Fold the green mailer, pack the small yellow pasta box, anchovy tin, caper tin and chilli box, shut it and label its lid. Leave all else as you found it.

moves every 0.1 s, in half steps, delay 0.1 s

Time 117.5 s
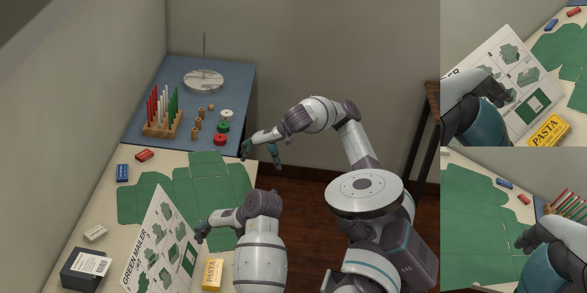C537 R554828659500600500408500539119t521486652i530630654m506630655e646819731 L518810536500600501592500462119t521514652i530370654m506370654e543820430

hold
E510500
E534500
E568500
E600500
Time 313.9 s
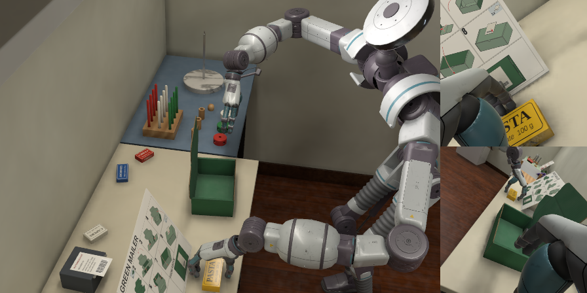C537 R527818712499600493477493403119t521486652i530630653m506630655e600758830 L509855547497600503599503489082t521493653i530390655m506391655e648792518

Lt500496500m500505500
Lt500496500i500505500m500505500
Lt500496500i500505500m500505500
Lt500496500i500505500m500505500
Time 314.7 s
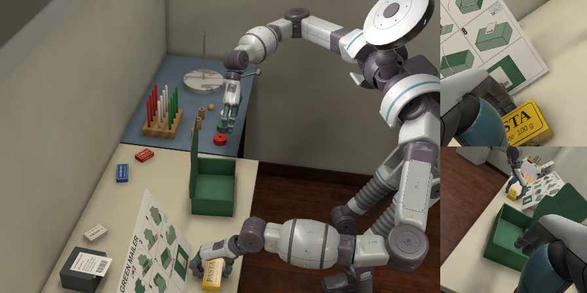C537 R527818712499600493477493403119t521486652i530630653m506630655e600758830 L509855547497600503599503489060t521484653i530403655m506403655e648792518

Lt500496500i500505500m500505500
Lt500501500i500505500m500505500
Lt500497500i500501500m500501500
Lt500492499i500503499m500501499
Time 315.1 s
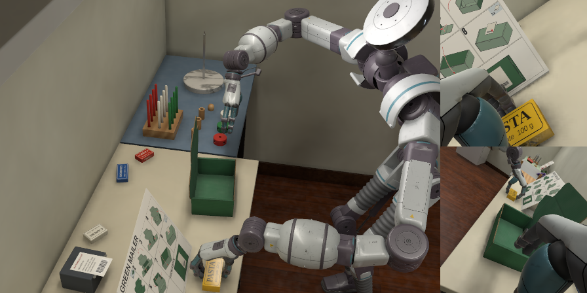C537 R527818712499600493477493403119t521486652i530630653m506630655e600758830 L509855547497600503599503489055t521483653i530408655m506408655e648792518

Lt501487499i500504499m500501499
Li500505499m500503499
L500488500t501488499i500508499m500505499
L500470500
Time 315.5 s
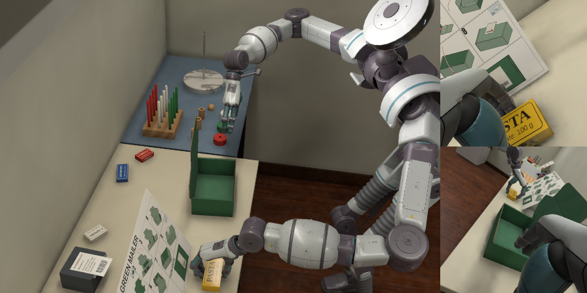C537 R527818712499600493477493403119t521486652i530630653m506630655e600758830 L509855547497600503599503489053t522480653i530407654m506407655e648792518

L500446500e498474489
L500426500
L498408500
L500396500
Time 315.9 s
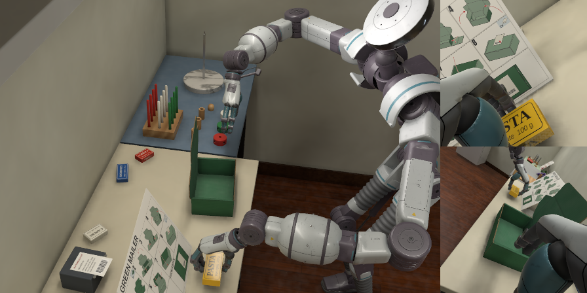C537 R527818712499600493477493403119t521486652i530630653m506630655e600758830 L509842547497600503599504489053t522481653i530407654m506407655e648786515

L500412500
L500454500
hold
L498502500
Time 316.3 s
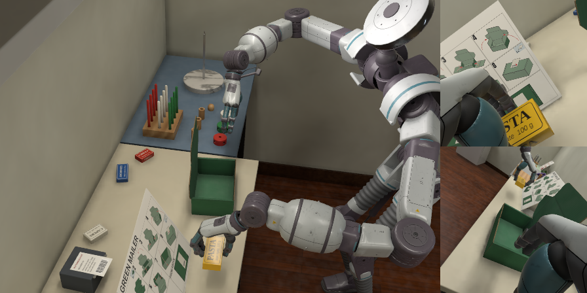C537 R527818712499600493477493403119t521486652i530630653m506630655e600758830 L510828547497600503599503489053t522481653i530407654m506407655e647782514

hold
hold
hold
L502498502
hold
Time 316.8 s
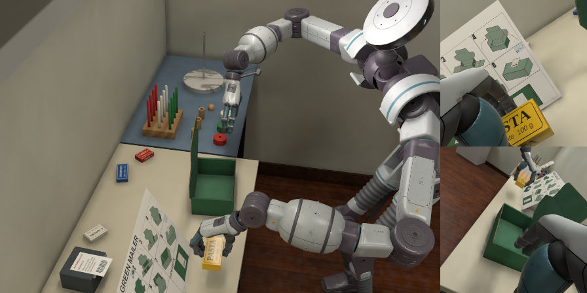C537 R527818712499600493477493403119t521486652i530630653m506630655e600758830 L509828547497600503599503489053t522481653i530407654m506407655e647782514

hold
L500500500
hold
L499500506500502500500
L500500535500514500500
L501498567500528500500
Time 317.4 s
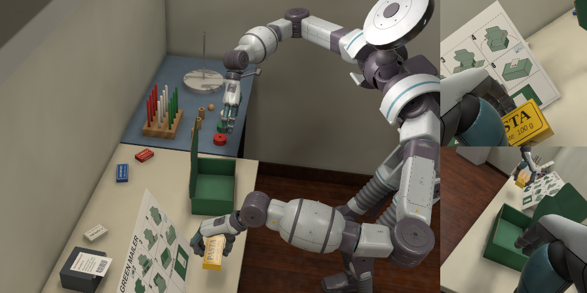C537 R527818712499600493477493403119t521486652i530630653m506630655e600758830 L510828548497600503599503488053t522481653i530407654m506407655e647783514

L500498583500536500500
L500498581500538500500e474506510
L501500579502538500500
L501500577502538500500
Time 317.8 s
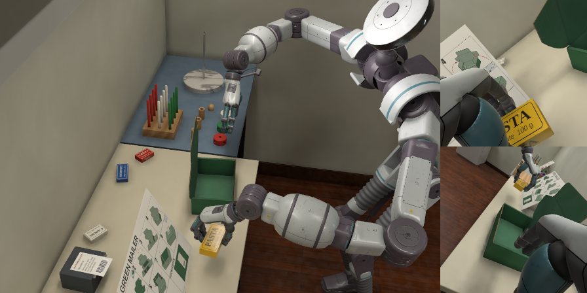C537 R527818712499600493477493403119t521486652i530630653m506630655e600758830 L510828567497600503591504459053t522481653i530407654m506407655e641785517

L501498577502538500500
L501498577502536500500
L501500575502536500500
L501500575500538500500
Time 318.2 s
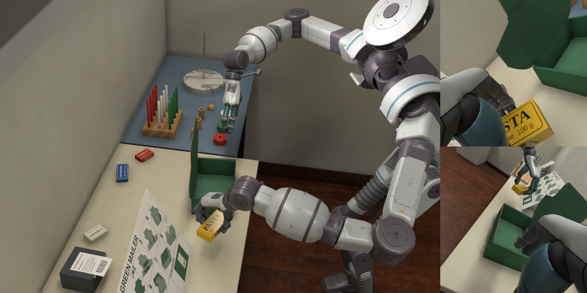C537 R527818712499600493477493403119t521486652i530630653m506630655e600758830 L510828581497600504579505439053t522481653i530407654m506407655e634789521

L499498575500538500500
L499498575500536498500
L501500575502536498500e452508530
L501500575502536500500
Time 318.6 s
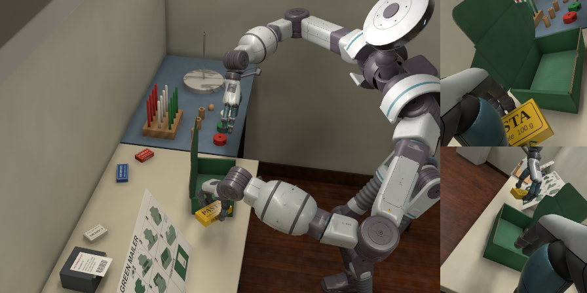C537 R527818712499600493477493403119t521486652i530630653m506630655e600758830 L510828597499600505559505420053t522481653i530407654m506407655e624791528

L501498575500538500500
L501500575500538500500
L501500577500536500500
L499500577500536500500
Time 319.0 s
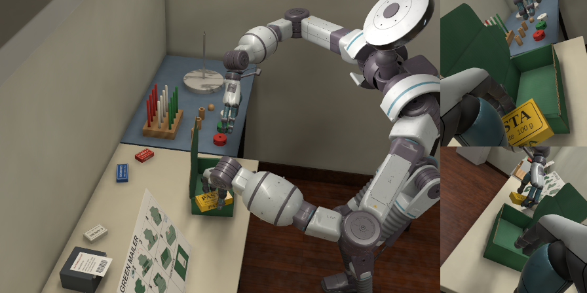C537 R527818712499600493477493403119t521486652i530630653m506630655e600758830 L511828613499600505535505407053t522481653i530407654m506407655e614794536

L499498579500536500500
L502500582502536500500e445502549
L502502584500538500500t500489498
L501508577500534500500
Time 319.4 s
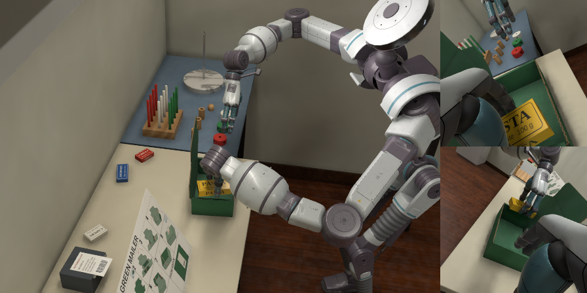C537 R527818712499600493477493403119t521486652i530630653m506630655e600758830 L511828630500600506509506401053t522481653i530407654m506407655e602795547

L501536551500522500500
L501566516
L500588498
L501594496e515534509
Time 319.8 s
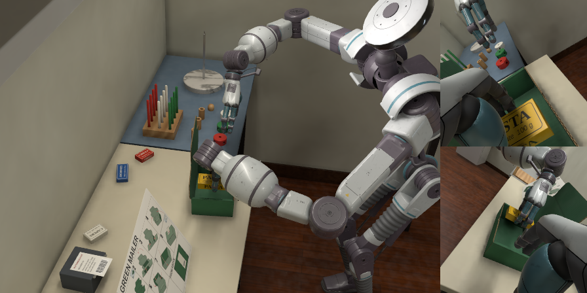C537 R527818712499600493477493403119t521486652i530630653m506630655e600758830 L511838639501600505495506400053t521481653i530408654m506407655e600800553

L502574500e511524508
L502548502
L500524502
L502518500
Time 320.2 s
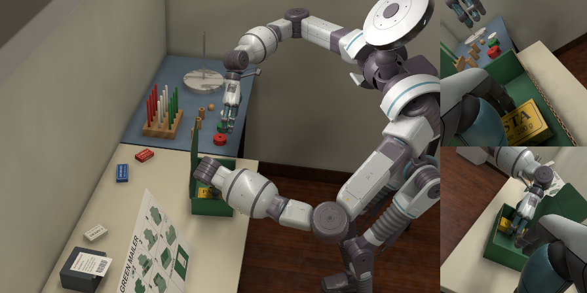C537 R527818712499600493477493403119t521486652i530630653m506630655e600758830 L511852639501600506496506400053t521481653i530408654m506407655e601805555

L500510498
hold
hold
hold
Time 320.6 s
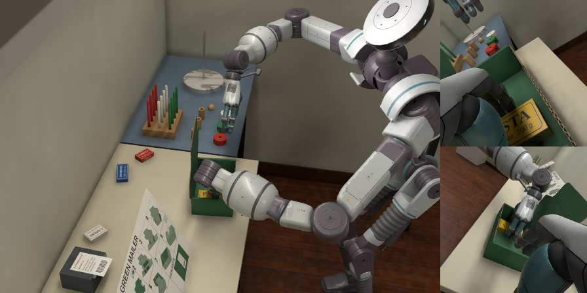C537 R527818712499600493477493403119t521486652i530630653m506630655e600758830 L511854639501600506496506400053t521481653i530408654m506407655e602805555

R473498530499514496500t500503501i500494501m500497500 Lt500494500i500504500m500502500
R443496557497530493500t500507502i500490501m500493500 L500496500t500499500i500500501m500501500
R428494565497538491500t500510502i500489501m500490500 L500476502t500501500i500499500m500499500
R428494553497538491500t500511501i500490500m500489500 L500452502
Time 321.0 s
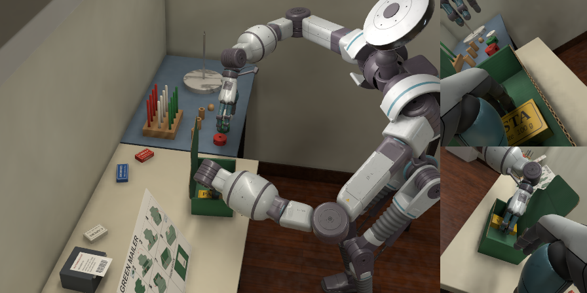C537 R519818719501600492464493407112t521490653i530621655m506625655e602757831 L511853639501600506496506400055t521482653i530407655m506407655e601805554

R428494538497538493500t500510500i500490500m500490500 L498428500t500501500i500499500m500499500
R428496528497538493500t500508499i500489500m500490500 L498420498i500499500m500499500
R428496518497538493500t500508499i500490500m500489500 L498418498t500505500i500495500m500495500e486464487
R427494512499538494500t500509500i500496500m500495500 L504424499t500506500i500491500m500491500e491464484
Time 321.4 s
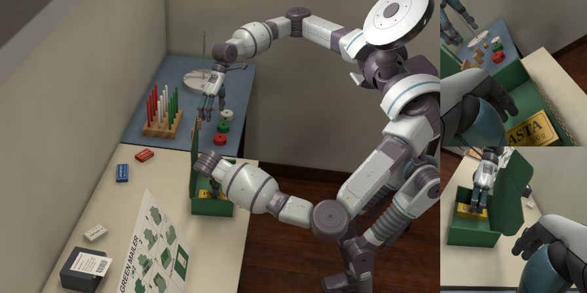C537 R504817727505599489439494421086t521503653i530608655m506612655e599758830 L511838639500600506496506400057t521483653i530405655m506405655e599799552

R425494499499538494500t500504500i500497500m500495500 L520420487500492498500t500504500
R425496487497538493500t500504500m500496500e458502472 L543418473502484498500
R426496471495538495500t500501500m500499500e449502465 L564428458504478501500
R424492456496538497500t500509500i500493500m500497500 L580444449504474501500
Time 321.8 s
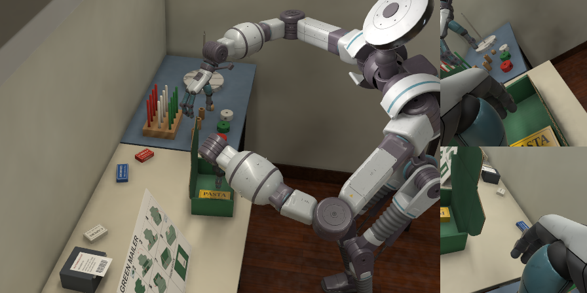C537 R489816726507599485420497441074t522510653i530604655m506605655e590759824 L517821635500600506503506400070t521488653i530397655m506397655e605793542

R425494440496538497500t500502500i500499500m500499500 L589458444504470499500
R425494428494538497500t500505500i500498500m500497500 L591468445504468499500
R425496418492538499500t500497500i500504500m500500499 L591476445504468499500e616470419
R431494417494536499500t500498500 L593480443504468499500
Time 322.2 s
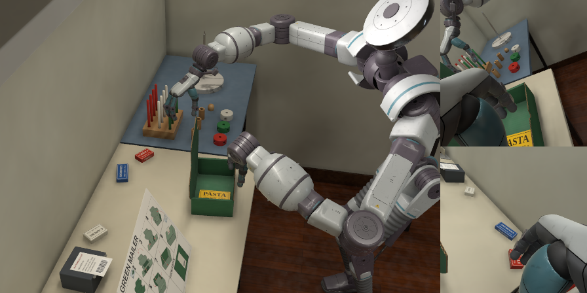C537 R473815713506597478406498465067t521515653i530601655m506603655e577761811 L536813624498600508525508404070t521488653i530397655m506397655e627789524

R457496444496522501500i500502500m500501500 L595484441502468498500
R486498477500510502500 L597490442502468498500
L597492444504468501500
L592492449504470501500
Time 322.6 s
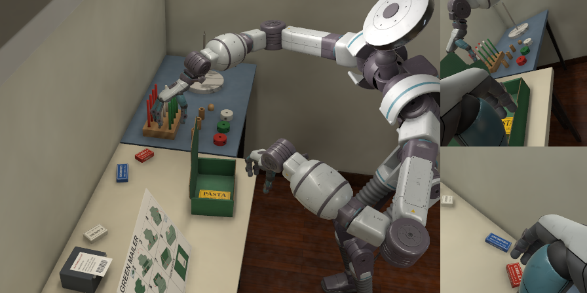C537 R465814704503597475402498479070t521513653i530604655m506604654e571762805 L555810612496600509548510413070t521488653i530397655m506397655e656778510

R500502500 L556496467502482500500
L518500487500494498500
hold
L494504501500500498500
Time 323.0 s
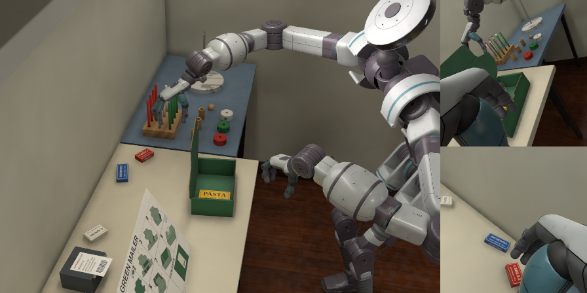C537 R466814704503597476402497479071t521513653i530604655m506604654e571763805 L566809606495599509557511419071t521488653i530397655m506397655e667770507

hold
hold
hold
hold
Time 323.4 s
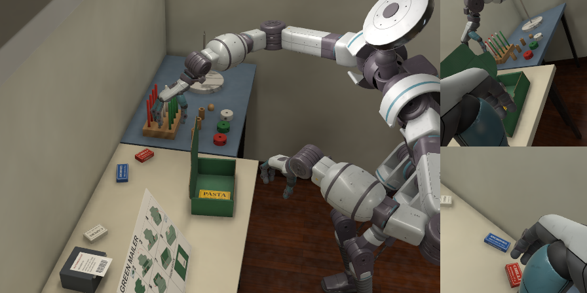C537 R465814704503597476402497478071t521513653i530604655m506604654e571762805 L566809606495599510557511419071t521488653i530397655m506397655e667770507

L498502498
L498502498
L498500498
hold
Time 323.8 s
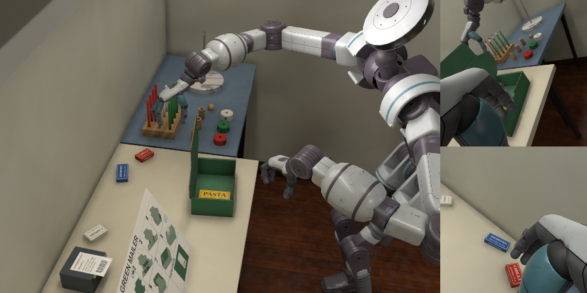C537 R465814704503597476402497478071t521513653i530604655m506604654e571763805 L565810606495599510557511419071t521488653i530397655m506397655e667770507

hold
hold
B502502499
B509507495
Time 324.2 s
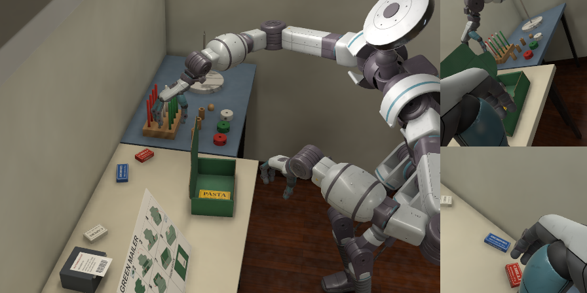C537 R465814704503597475402497479071t521513653i530604655m506604654e571763805 L565810606495599509557510419071t521488653i530397655m506397655e667770507

B518514490
B527521486
B535527483
B540531480
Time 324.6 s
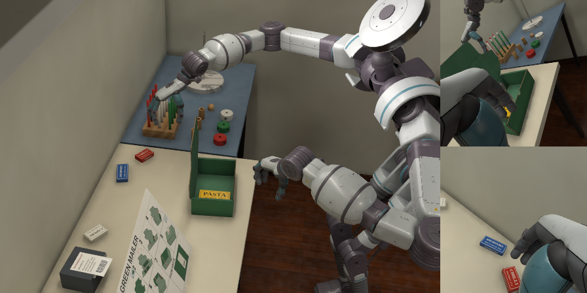C537 R458814703501597475402497482071t521513653i530604655m506604654e567763800 L554809601495599509554510417071t521488653i530397655m506397655e652770498

B543533478
B542532478
B539530480
B534526482
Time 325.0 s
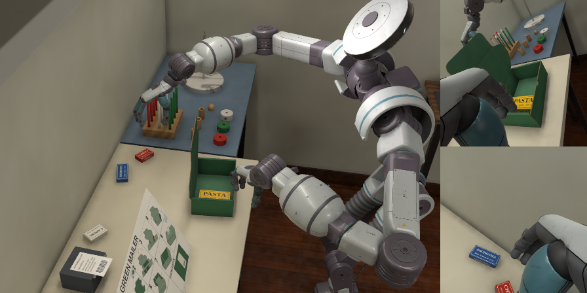C537 R444814700500597476401497488071t521513653i530604655m506604654e560762791 L533810593496599510549511413071t521488653i530397655m506397655e625770484

B528521486
B519515490
B509508495
hold
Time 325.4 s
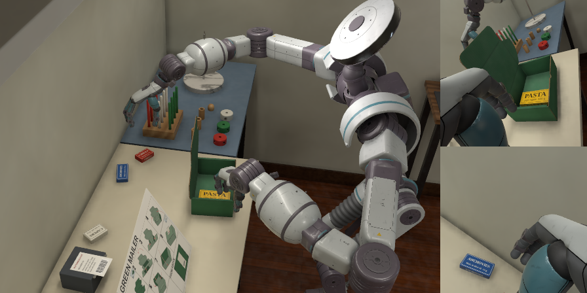C537 R436815700500597476400498492071t521513653i530604655m506604654e556763786 L523810589497599510546510412071t521488653i530397655m506397655e611770478

hold
hold
hold
hold
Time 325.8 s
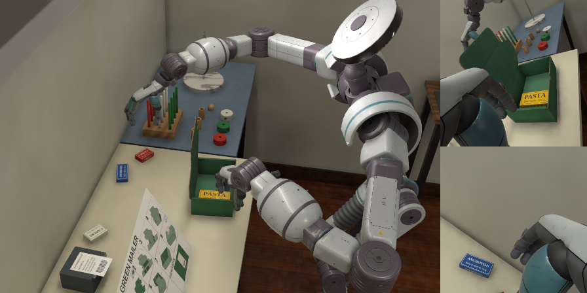C537 R438814701499597475400497492071t521513653i530604655m506604654e556762786 L524809590496599510546510412071t521488653i530397655m506397655e612770478

hold
hold
hold
hold
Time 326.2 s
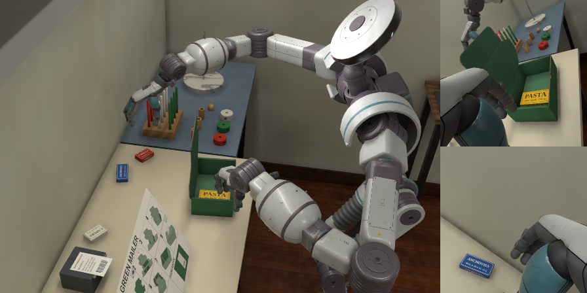C537 R438814700499597475400497492071t521513653i530604655m506604654e556762786 L524810589497599510546511412071t521488653i530397655m506397655e612770478

hold
R477518467500498500500t500502500i500498500m500498500
R456534436t500504500m500499500
R447550422500496500500t500501500i500499500m500499500
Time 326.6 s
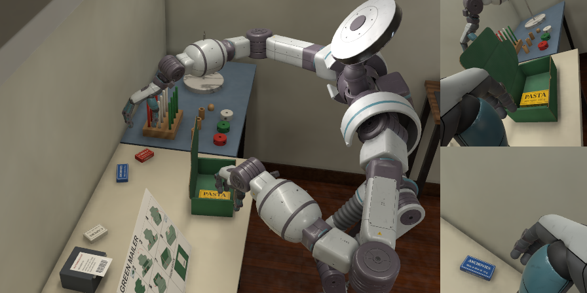C537 R434818694500597475400498491068t522514653i530602655m506603655e551765781 L524809590497599510546510412071t521488653i530397655m506397655e612770478

R447556428t500503500i500498500m500499500
R451564434t500499500i500499500e451526434
R454568438
R456578444
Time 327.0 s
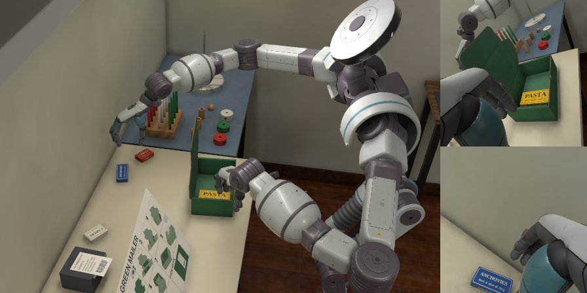C537 R423831680501597475401498489066t522515653i530601655m506602655e540771767 L524810589497599510546510412071t521488653i530397655m506397655e612771478

R460584450
R475558471
R490522490
hold
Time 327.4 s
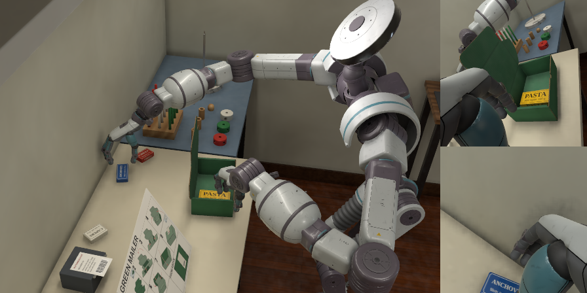C537 R417843673501597475401498489067t521514653i530601655m506602655e536777758 L523810589497599510546510412071t521488653i530397655m506397655e612771478

hold
hold
hold
R498502498
